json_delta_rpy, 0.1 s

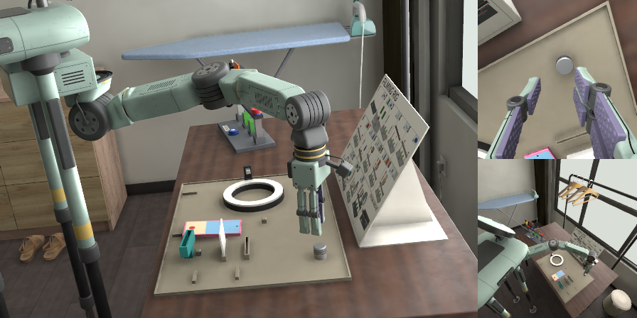R 499 -614 867, 0 1 -100, -82 -57 0, 41. Base. Camera -125 -1606 1497, 39 84 -38, 88 -46 -11

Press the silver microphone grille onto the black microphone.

{"arm": {"position": {"x": -1.3, "y": -4.4, "z": -5.8}}}
